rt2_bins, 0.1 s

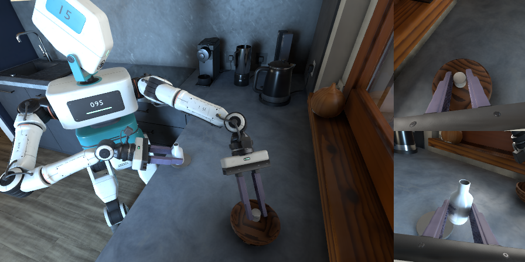R 446 227 72, 25 91 -34, 97 -26 0, 41. L 776 332 82, 69 -17 -71, -24 -97 0, 29. Camera 1010 74 613, -74 31 -59, 43 90 -6

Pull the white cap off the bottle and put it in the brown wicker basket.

0 128 128 128 128 128 128 193 129 128 117 128 128 128 216
